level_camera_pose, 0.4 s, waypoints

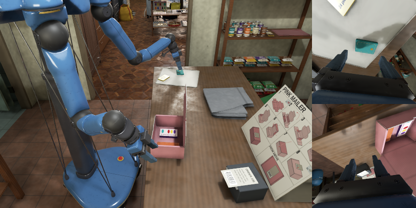R -25 626 587, 54 82 16, 8 -24 97, 50. L 166 702 1550, 34 94 0, 1 0 100, 94. Base. Camera 1571, -1 56 83, 100 2 0
R494656397554582516508476597050 L542676637534594500501500600094 B500500500

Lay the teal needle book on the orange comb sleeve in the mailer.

L542686638534594500502500600094
